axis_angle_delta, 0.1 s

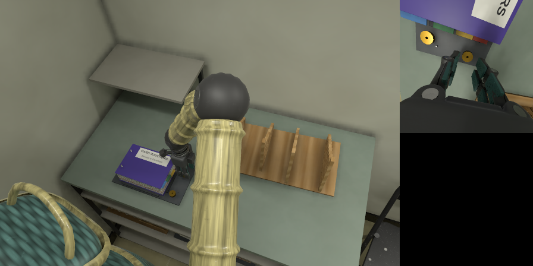R 623 128 72, 1 1 -100, 100 1 1, 38. Base. Camera 91 -293 1213, 51 31 -80, 39 -92 -11

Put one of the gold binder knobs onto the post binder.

position: 0.0 0.2 -0.5
base: 0.0 0.0 0.0
